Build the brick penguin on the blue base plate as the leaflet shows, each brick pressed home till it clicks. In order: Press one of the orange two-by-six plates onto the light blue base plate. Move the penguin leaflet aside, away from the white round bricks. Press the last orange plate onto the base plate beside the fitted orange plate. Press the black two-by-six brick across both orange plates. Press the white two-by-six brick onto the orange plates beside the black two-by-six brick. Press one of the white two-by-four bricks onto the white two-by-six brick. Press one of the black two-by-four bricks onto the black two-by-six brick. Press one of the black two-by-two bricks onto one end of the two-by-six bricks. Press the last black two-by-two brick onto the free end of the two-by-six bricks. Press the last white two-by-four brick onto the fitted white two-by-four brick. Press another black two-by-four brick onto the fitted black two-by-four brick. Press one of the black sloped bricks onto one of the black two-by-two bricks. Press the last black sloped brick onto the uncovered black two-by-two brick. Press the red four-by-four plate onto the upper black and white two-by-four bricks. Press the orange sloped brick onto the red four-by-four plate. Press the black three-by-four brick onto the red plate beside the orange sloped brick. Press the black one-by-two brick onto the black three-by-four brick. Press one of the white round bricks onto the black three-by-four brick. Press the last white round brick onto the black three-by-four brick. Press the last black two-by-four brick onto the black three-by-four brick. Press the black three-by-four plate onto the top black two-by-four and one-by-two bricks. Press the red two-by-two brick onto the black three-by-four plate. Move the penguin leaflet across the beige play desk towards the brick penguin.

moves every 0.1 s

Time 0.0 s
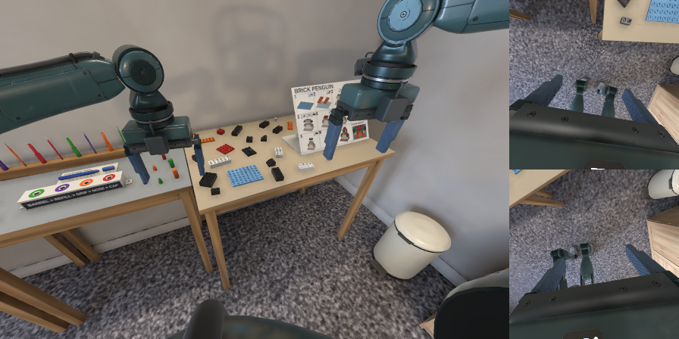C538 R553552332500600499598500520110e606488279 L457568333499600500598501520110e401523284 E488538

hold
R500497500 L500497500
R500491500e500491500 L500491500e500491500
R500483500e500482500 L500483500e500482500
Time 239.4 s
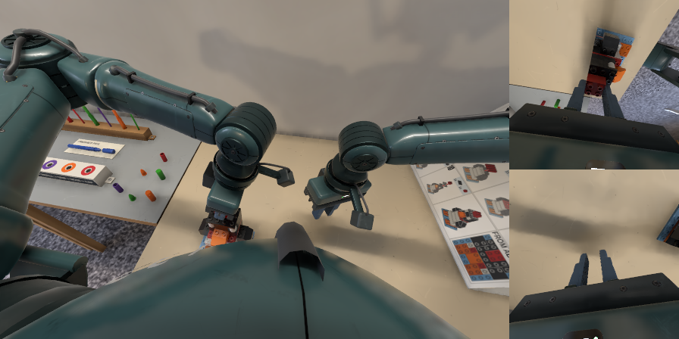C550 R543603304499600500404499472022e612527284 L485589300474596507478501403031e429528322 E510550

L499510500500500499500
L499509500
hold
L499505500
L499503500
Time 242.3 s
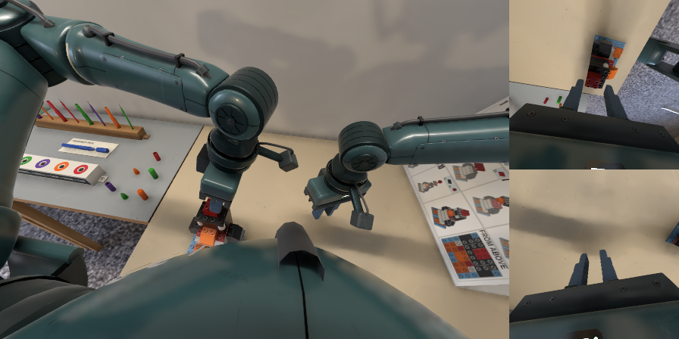C550 R543603304500600500404499472022e611527284 L484579300474596505478499402039e427518321 E510550

B500472500
B500469500
B500467501
B500464501
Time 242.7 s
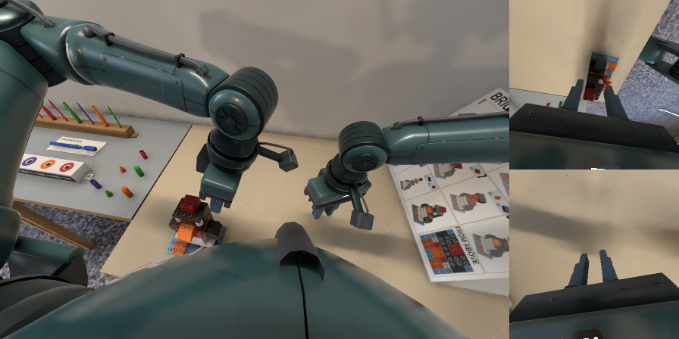C550 R543603304499600500404499472022e610527284 L484579300473596505478499402039e427518321 E510550

B500463500
B500462500
B500462500
B500462500
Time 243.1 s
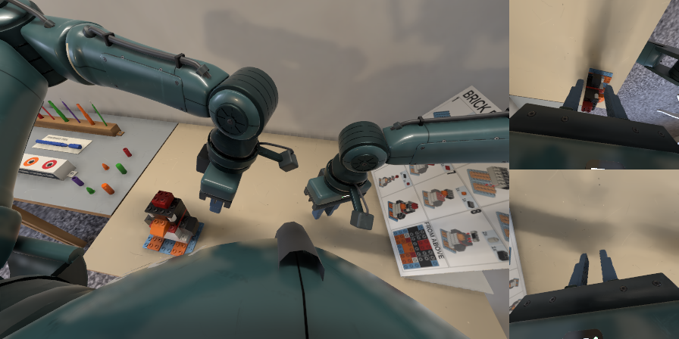C550 R543603304499600500404499472022e610527285 L484579300473596505478499402039e426518321 E510550

B500463500
B500464500
B500466501
B500469501
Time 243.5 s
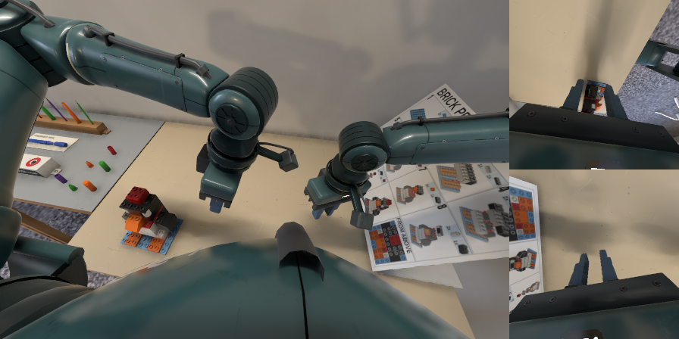C550 R542603304499600500404499472022e612527284 L484579300473596505478499402039e428518321 E510550

B500472500
B500475500
B500479500
B500483500
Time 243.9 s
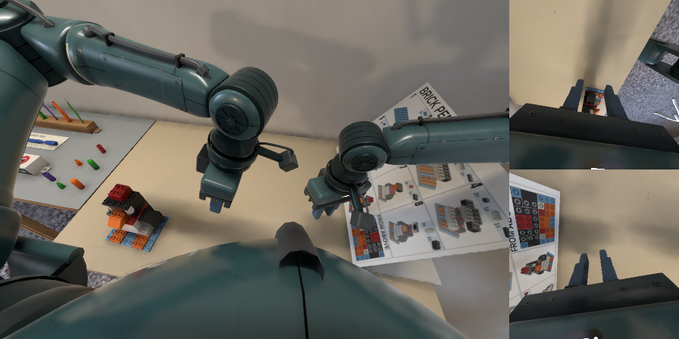C550 R542603304499600500404499472022e611527284 L484579300473596505478499402039e427518321 E510550

B500488500
B500492500
hold
hold
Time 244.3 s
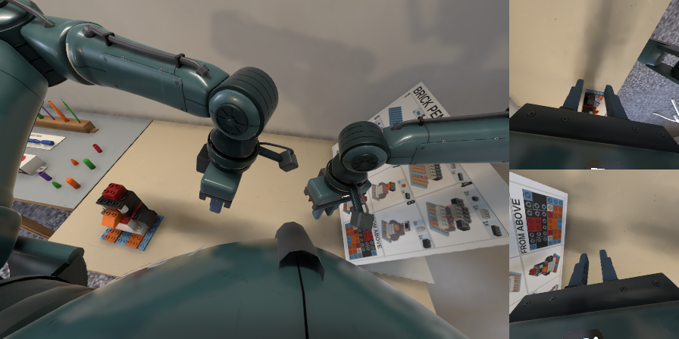C550 R542603304499600500404499472022e612527284 L484579300473596505478499402039e428518321 E510550

hold
hold
hold
R506483502500508499540 L488494508500488497500
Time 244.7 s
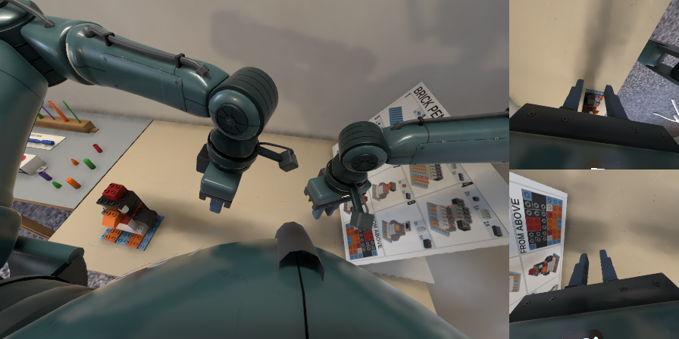C550 R543603304500600499404499473022e612527284 L484579300474596505480499402039e428518321 E510550

R513466504501518497540 L475488516500476494500
R519461506501529495540 L469488520500466491500
R525465508500538495536e507479486 L470493522502460489500
R528470509498542495500 L470495523504457489500
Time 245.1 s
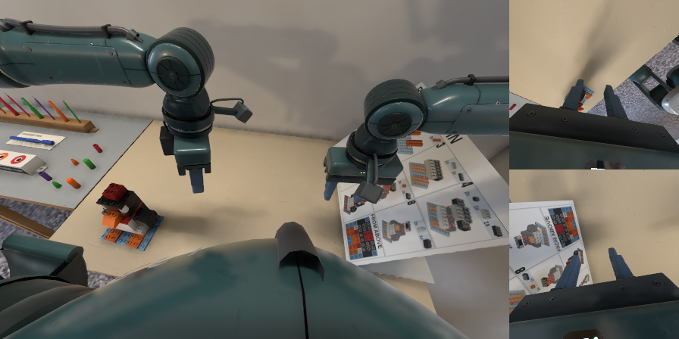C550 R550589307505600500401505511052e616519279 L473575308485599497524500403039e407520312 E510550

R527473508498542494500 L469495524505459489500
R525476506497542494500 L469496524505467492500
R524477506496542495500e504488490 L472497522504477495500
R523479505495542496500e503488491 L484498513502488498500
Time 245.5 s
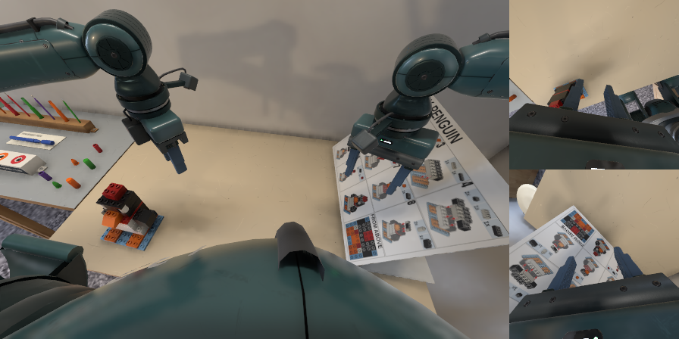C550 R561578310510599490426514566070e618514274 L461574317500600499567500426039e389524298 E510550

R522479505495541496500e502490492 L494499505
R521479505494541496500e503494493
R520480505494542497500e504495492
R518480505494542499500e505495490
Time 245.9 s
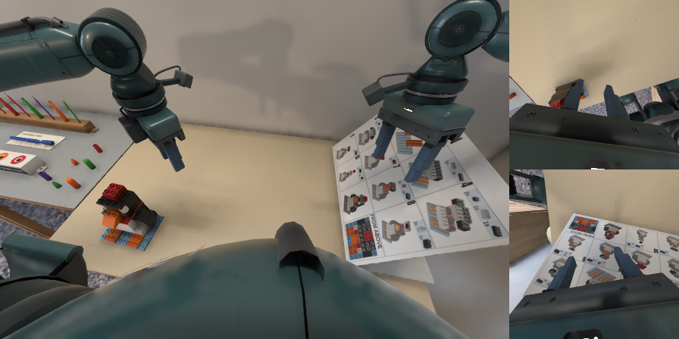C550 R571568312503597476486524596070e620511270 L459573319500600500570500428039e388525297 E510550

R518480505494542500500e506496489
R518480506494542501500e507497487
R517480507494542501500e507498487
R517479507494541502500e508499486
